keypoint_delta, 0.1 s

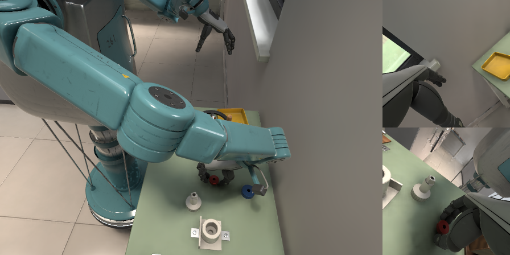R 80 573 317, 0 100 0, -93 0 36, 32, tips 15 23 124, 25 69 125, 6 71 125. L 92 402 750, 0 100 0, -100 0 7, 96, tips 15 12 123, 21 -106 124, 4 -106 125. Base. Camera 1387, 2 74 67, 100 -2 0

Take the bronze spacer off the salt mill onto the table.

R500494500509500497491500503t500494501i500503500m500504500 L500500500
